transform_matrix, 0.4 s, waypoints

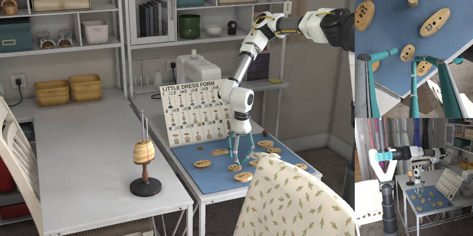R 282 -406 817, 0 0 -100, -21 98 0, 37, tips 0 -58 199, 7 4 199, -8 4 199. Base. Camera 1037 1018 1698, -29 -87 -39, -95 32 -1
matrix: -0.978 -0.207 0.000 0.282 -0.207 0.978 0.000 -0.406 -0.001 0.000 -1.000 0.817; gripper: 0.037; thumb: 0.000 -0.058 0.199; index: 0.007 0.004 0.199; middle: -0.008 0.004 0.199
base: 0.000 0.000 0.000

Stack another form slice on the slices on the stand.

matrix: -0.977 -0.213 0.001 0.284 -0.213 0.977 0.001 -0.405 -0.001 0.001 -1.000 0.782; middle: -0.007 0.004 0.200
